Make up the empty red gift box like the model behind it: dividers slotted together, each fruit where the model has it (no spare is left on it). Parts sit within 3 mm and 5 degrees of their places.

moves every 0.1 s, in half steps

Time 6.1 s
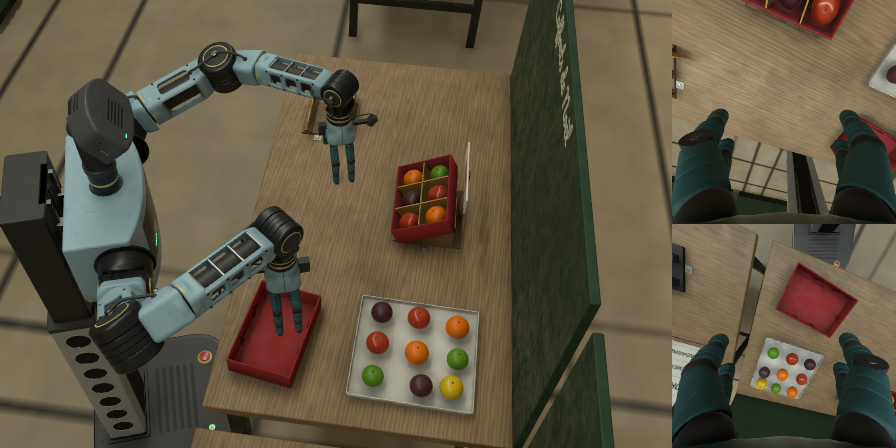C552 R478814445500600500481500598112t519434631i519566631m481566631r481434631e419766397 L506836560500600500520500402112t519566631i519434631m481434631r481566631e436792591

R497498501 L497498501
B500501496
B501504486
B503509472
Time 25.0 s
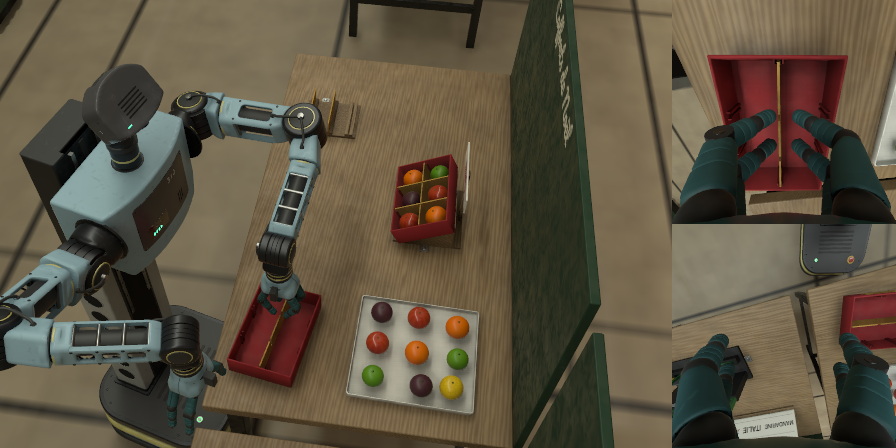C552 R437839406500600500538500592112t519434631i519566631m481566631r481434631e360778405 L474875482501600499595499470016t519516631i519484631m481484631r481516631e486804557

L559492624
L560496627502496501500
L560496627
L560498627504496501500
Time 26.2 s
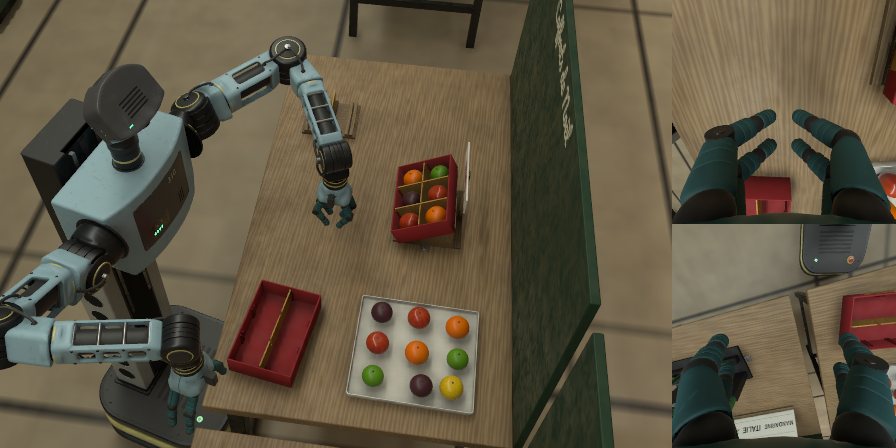C552 R437839406500600500538500592112t519434631i519566631m481566631r481434631e360779405 L504873547500600499597500476016t519516631i519484631m481484631r481516631e472806616

L524496638502496501500
L515498641
L504498641503496499500
L494498640
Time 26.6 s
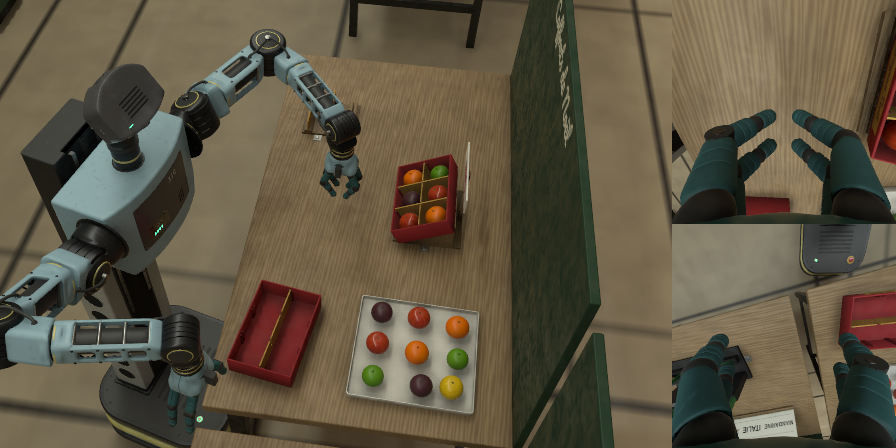C552 R437839406500600500538500592112t519434631i519566631m481566631r481434631e360779405 L508873570500600499598500478016t519516631i519484631m481484631r481516631e458811629

L484498638502496501500
L476498638
L471498638502496501500
L469498638
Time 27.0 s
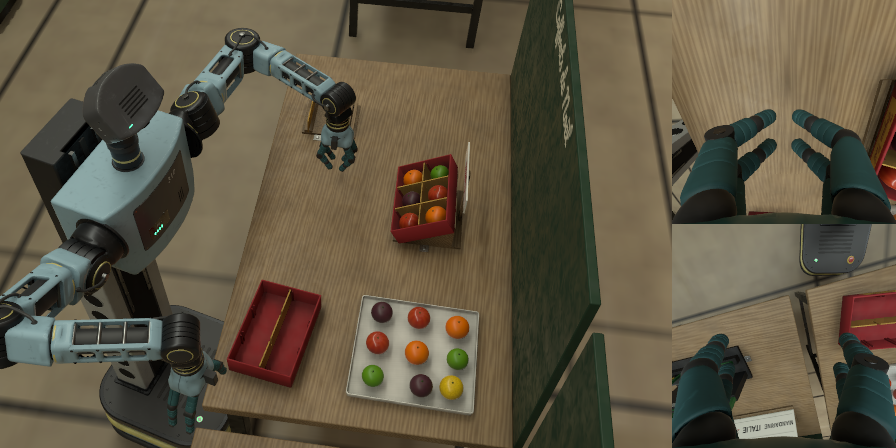C552 R437839406500600500538500592112t519434631i519566631m481566631r481434631e360779405 L505872594500600498598499480016t519516631i519484631m481484631r481516631e441817637

L467496637504496501500e411532518
L467496637504496501500
L467498637
L466500636502496501500
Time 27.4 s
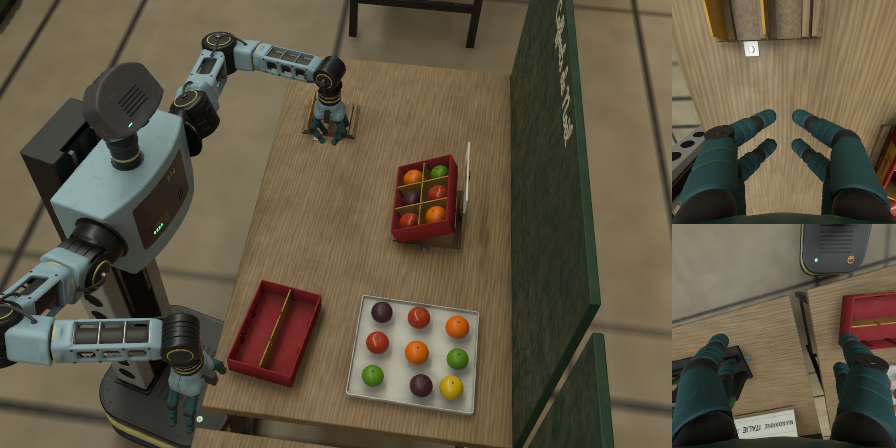C552 R437839406500600500538500592112t519434631i519566631m481566631r481434631e361778405 L499871617500600499598500482016t519516631i519484631m481484631r481516631e426822640

L466498636e447512501
L465496638502496501500e456510500
L467496639e465508498
L467496637e479502499
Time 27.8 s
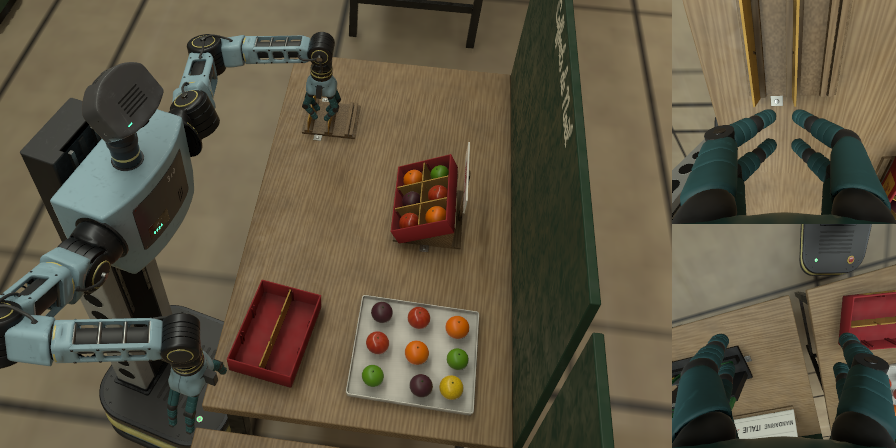C552 R437839406500600500538500592112t519434631i519566631m481566631r481434631e361778405 L494871641500600498599500484016t519516631i519484631m481484631r481516631e418824640

L468498631504496499500e487500500
L470498619
L476498595
L483500568502498501500
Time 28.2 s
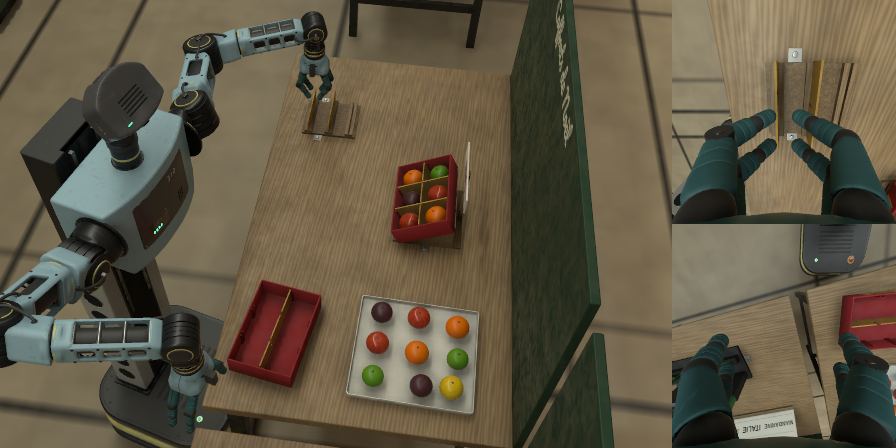C552 R437839406500600500538500592112t519434631i519566631m481566631r481434631e361778405 L489871661500600499599499486016t519516631i519484631m481484631r481516631e416823640

L489502538
L494504517
hold
L497502501
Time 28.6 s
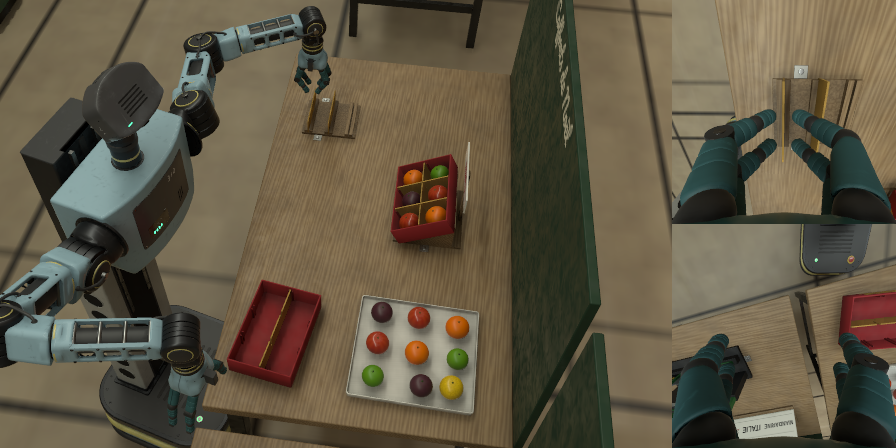C552 R437839406500600500538500592112t519434631i519566631m481566631r481434631e361778405 L488871666500600499599500486016t519516631i519484631m481484631r481516631e416823640

hold
hold
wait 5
L499498496
L498498495
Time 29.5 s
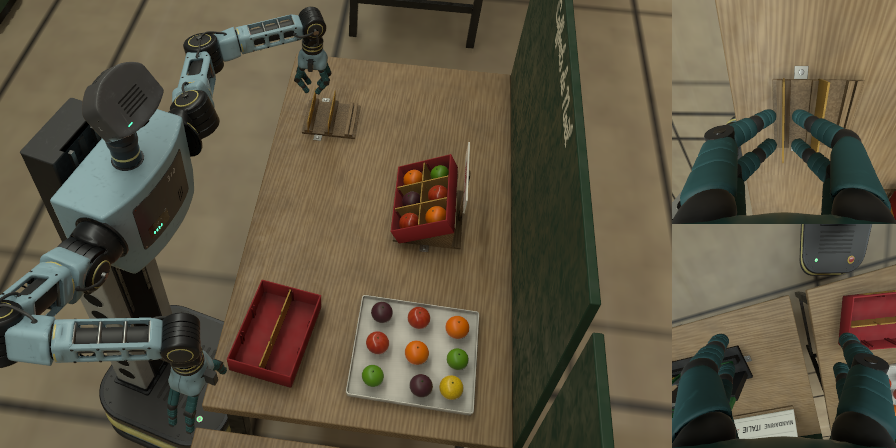C552 R437839406500600500538500592112t519434631i519566631m481566631r481434631e361778405 L488872666500600500599500486016t519516631i519484631m481484631r481516631e416822640

hold
hold
hold
L496520486
L493540472e484514497
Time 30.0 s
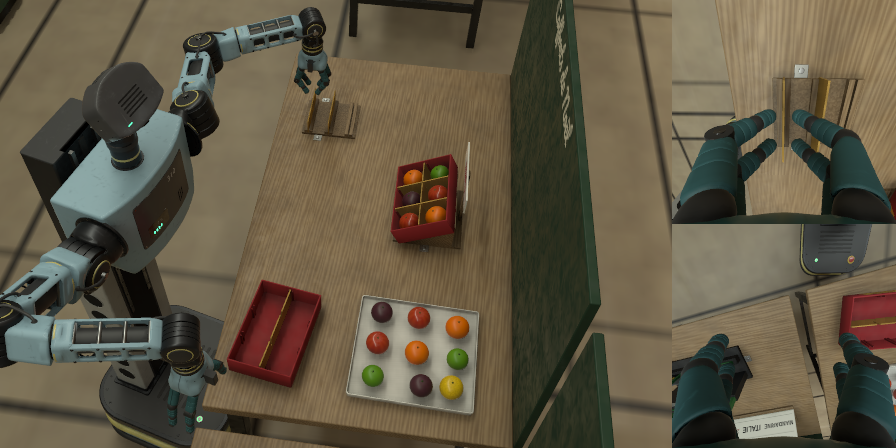C552 R437839406500600500538500592112t519434631i519566631m481566631r481434631e361778405 L488872665500600500599500486016t519516631i519484631m481484631r481516631e416823640

L491554465500502500500e480518495
L491554470
L494550481
L497542490
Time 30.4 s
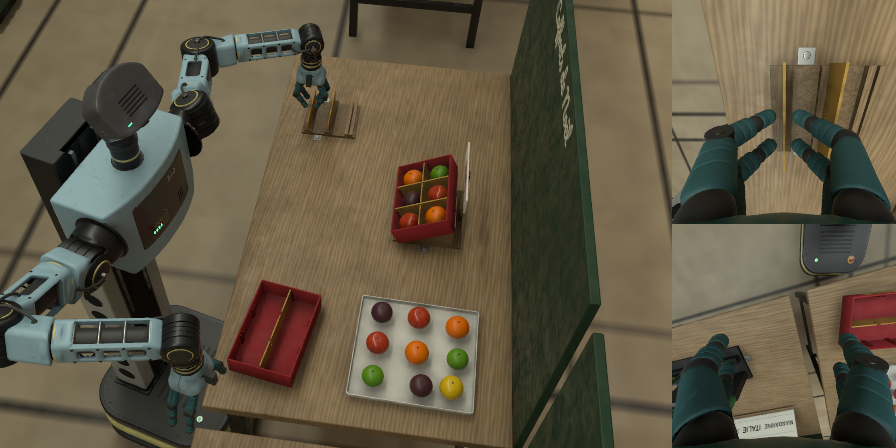C552 R437839406500600500538500592112t519434631i519566631m481566631r481434631e361778405 L487882660500600500599500485016t519516631i519484631m481484631r481516631e413825639

L497526497
L499512497501500498500
hold
Lt500495500i500504500m500504500r500496500
